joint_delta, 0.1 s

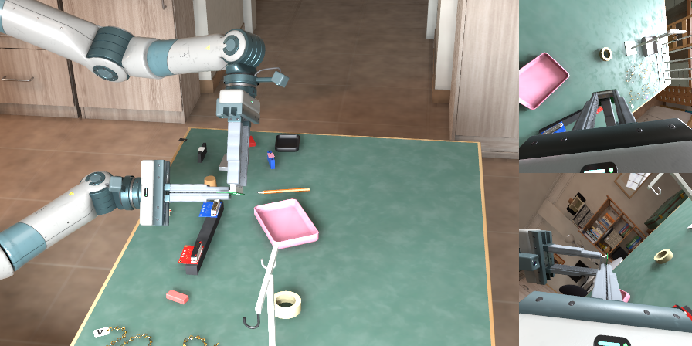R joints 18 7 -45 92 -69 -52 -45, 727 -57 154, 99 -10 6, -1 -57 -82, 1. L joints 61 4 -37 56 -113 89 22, 753 -46 180, -3 -59 -81, -19 -79 58, 36. Torso joints 797. Camera 930 -1487 1042, -8 86 -51, 100 7 -4

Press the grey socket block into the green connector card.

R498494504507511493490499 L505502492512493508512501
